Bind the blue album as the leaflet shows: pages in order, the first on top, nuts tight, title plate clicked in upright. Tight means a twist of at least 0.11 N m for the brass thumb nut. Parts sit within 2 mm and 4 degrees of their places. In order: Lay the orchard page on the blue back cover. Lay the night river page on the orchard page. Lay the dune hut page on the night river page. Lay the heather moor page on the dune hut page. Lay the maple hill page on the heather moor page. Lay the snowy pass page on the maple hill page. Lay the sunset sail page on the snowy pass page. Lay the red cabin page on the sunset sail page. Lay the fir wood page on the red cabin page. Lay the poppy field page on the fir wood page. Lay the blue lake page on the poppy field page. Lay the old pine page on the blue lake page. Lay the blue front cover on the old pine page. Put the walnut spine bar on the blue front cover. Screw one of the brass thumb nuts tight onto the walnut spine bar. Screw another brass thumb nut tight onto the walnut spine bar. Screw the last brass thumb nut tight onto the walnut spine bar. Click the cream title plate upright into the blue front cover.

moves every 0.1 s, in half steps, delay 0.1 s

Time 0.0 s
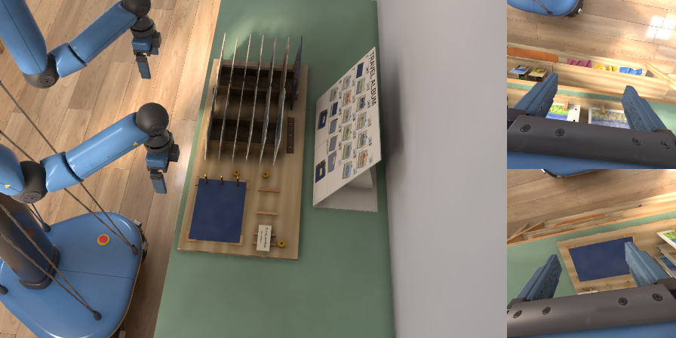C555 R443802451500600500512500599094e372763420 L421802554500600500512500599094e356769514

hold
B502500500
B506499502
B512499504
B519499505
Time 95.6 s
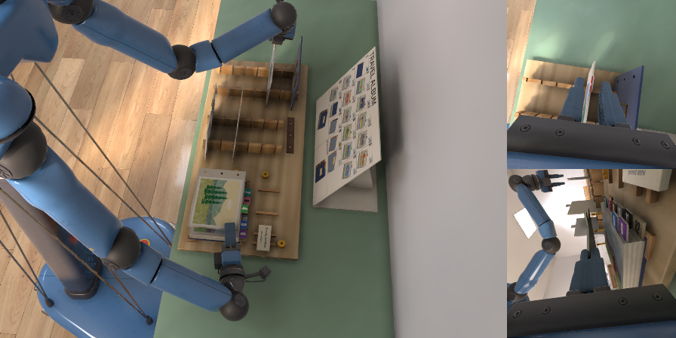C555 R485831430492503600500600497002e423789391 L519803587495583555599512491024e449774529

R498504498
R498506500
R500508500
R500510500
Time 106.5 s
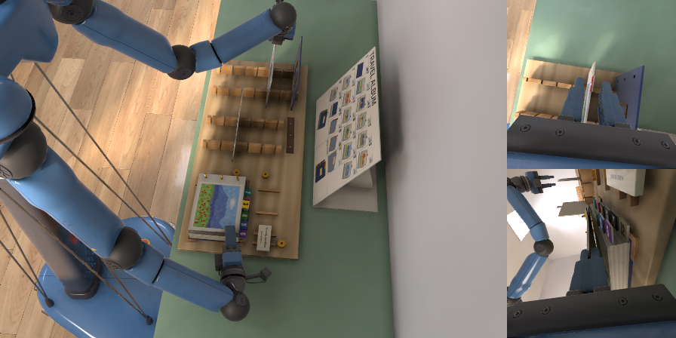C555 R485835430491509599499600490002e424789391 L519804587495583555599512491024e449774529

hold
hold
hold
hold
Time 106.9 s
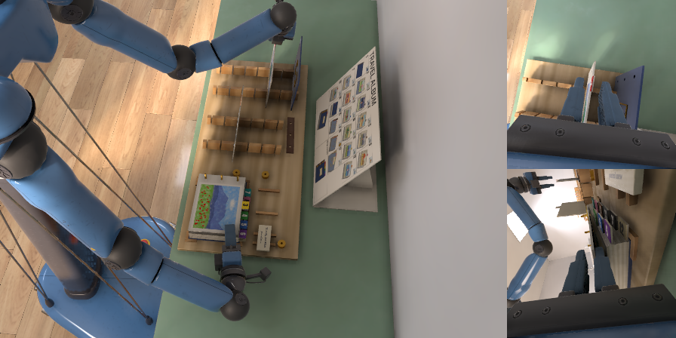C555 R485835430491510599499600490014e424789391 L519804587495583555599512491024e449774529

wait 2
R500498498
R499498494
R497500481
R497500471
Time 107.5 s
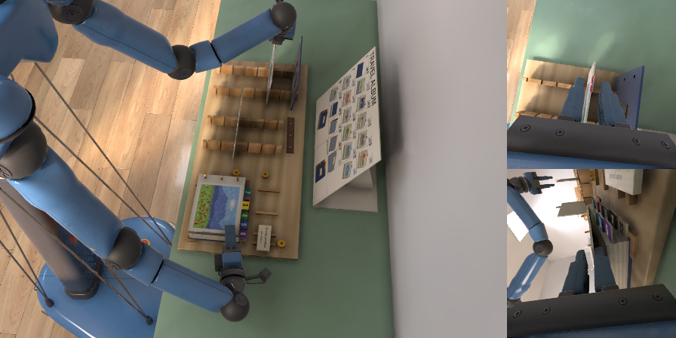C555 R485835429491510599499600490014e424789391 L519804587495583555599512491024e449774529

R497498463
R496494465
R497480485499500492500
R499466514500498480510
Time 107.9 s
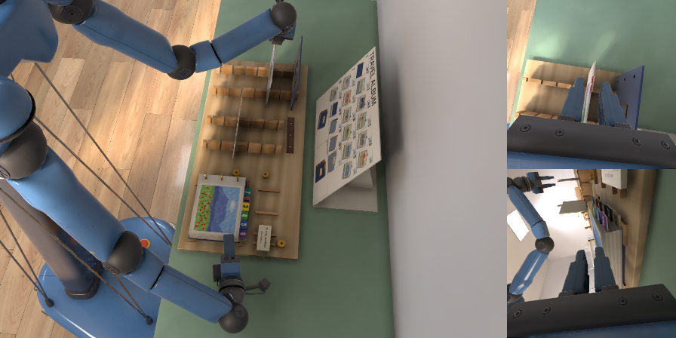C555 R485834422492510599500600490014e425788388 L519804587495583555599512491024e449774529

R500454553499498463500
R501446584498498447500
R501446606498496433500
R504452621498496420500
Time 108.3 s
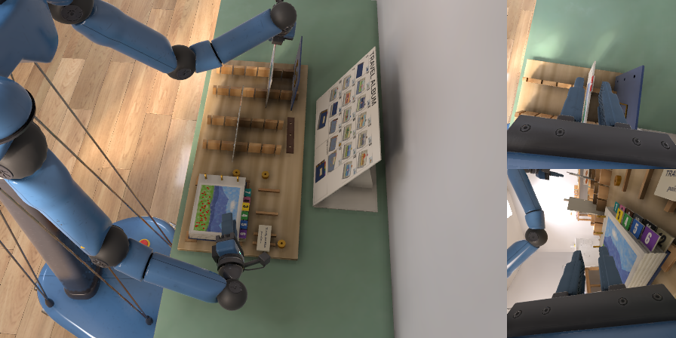C555 R485825433493514599526596489024e415792394 L519804587495583555599512491024e449774529

R507466629499496414500
R506480631499496414500
R505490625499496416500
R505498615498498424500
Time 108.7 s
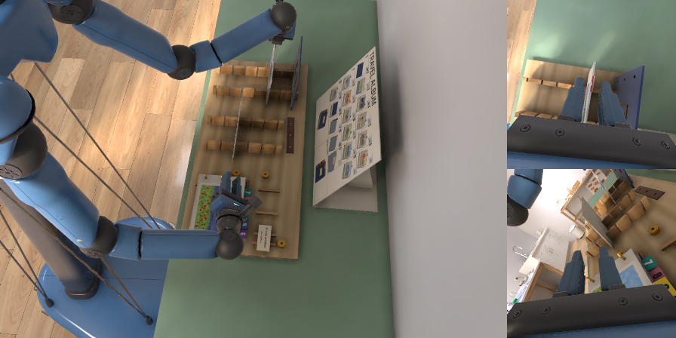C555 R486817461499518598578561490024e407794401 L519804587495583555599512491024e449774529

R505498594497498436500
R503498572499498451500
R502500543500500469500
R503502519500500488500
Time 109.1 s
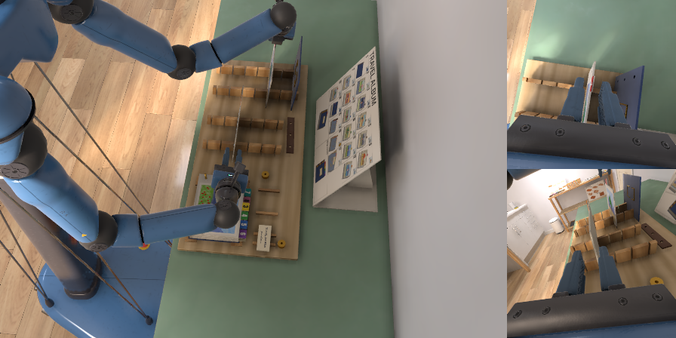C555 R486817483506517598599515492024e407794405 L519804587495583555599512491024e449774529

R501502504501500496500
R500500500
hold
hold
R500502510
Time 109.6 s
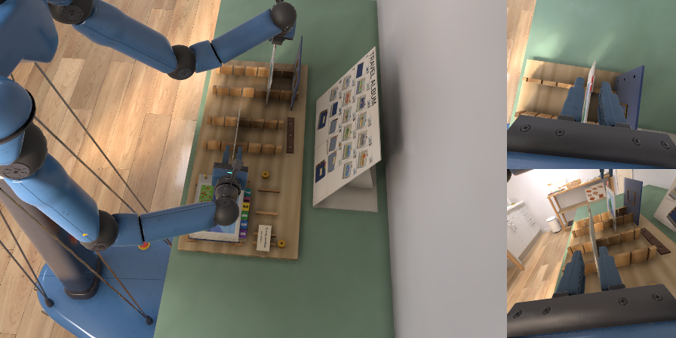C555 R487817485506517598599511492024e407794406 L519804587495583555599512491024e449774529

R502504523
R503506537
R506506546
R506506546
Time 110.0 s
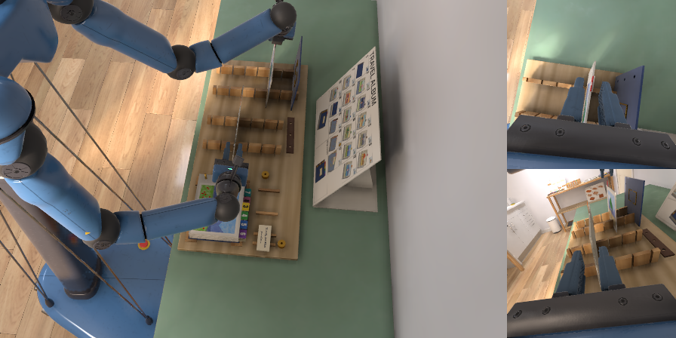C555 R487818488506517598599511492024e409794407 L519804587495583555599512491024e449774529

R503506539
R504504525
R500502512498500500476
hold
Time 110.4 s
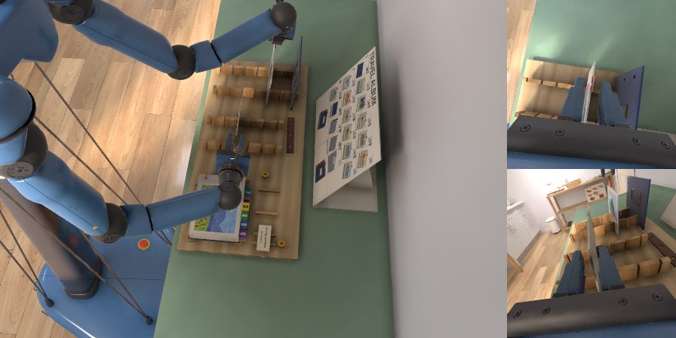C555 R488819498506517598599511492024e412793410 L519804587495584555599512491024e449774529

R500500500
hold
hold
hold
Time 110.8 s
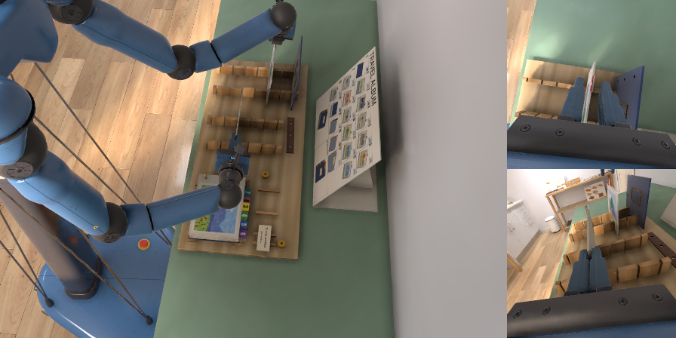C555 R488819498506518598599511492003e412793410 L519804587495583555599512491024e449774529

R500496500
R502484498
R504470499
R505452495
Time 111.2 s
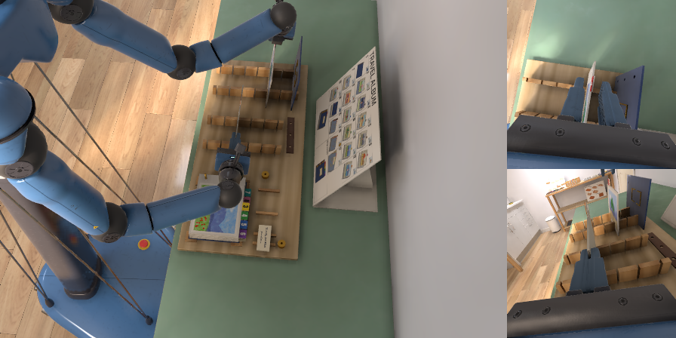C555 R488818498506518598599511492002e412793410 L519804587495583555599512491024e449774529

R506438487
R504438466
R501446441
R495464416502500500500
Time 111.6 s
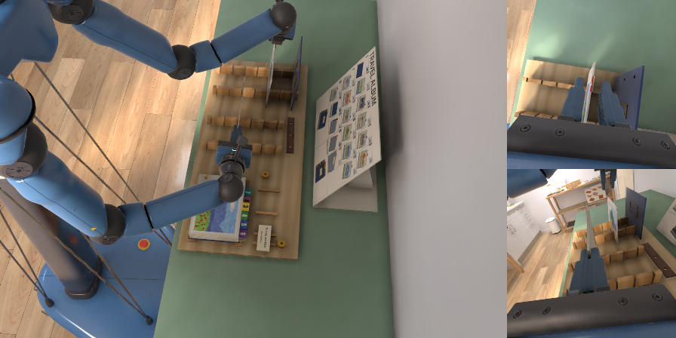C555 R490808496506518598599511492002e411793409 L519804587495584555599512491024e449774529

R491482397
R489494384
R488498378
R490500378502500502500
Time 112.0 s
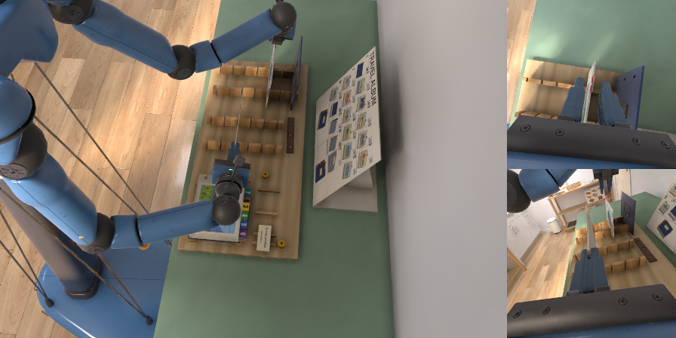C555 R488801472507518598599511491002e405795403 L519804587495584555599512491024e449774529

R491502380501500506500
R496502389503500519500
R504506403504500535500
R511514427503500549500
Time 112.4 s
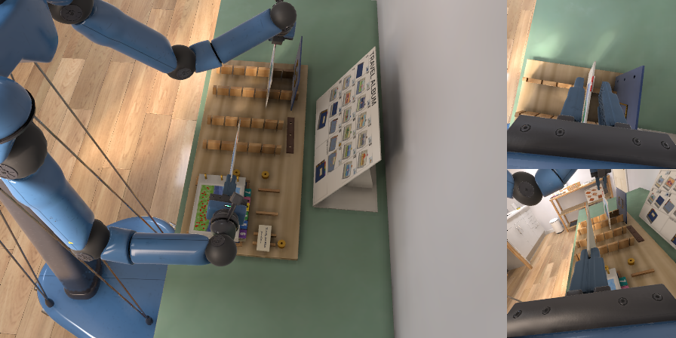C555 R486801446506517598598518491002e404795399 L519804587495584555599511491024e449774529

R513522450505502562500
R514532470505502570500
R513540484504502576500
R506550491504504578500
